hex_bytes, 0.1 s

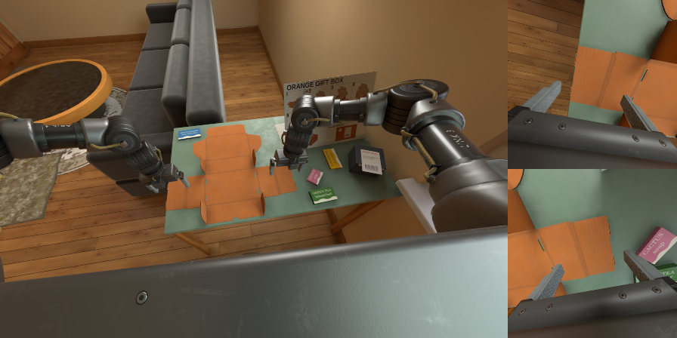R 131 636 389, -4 100 0, 99 4 16, 110. L -320 636 315, 5 100 1, 99 -5 16, 110. Base. Head -6 58. Camera 706, 0 85 53, 100 0 0

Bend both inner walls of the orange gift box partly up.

8017FA84C80080080000080380984F800800800000800800800800800
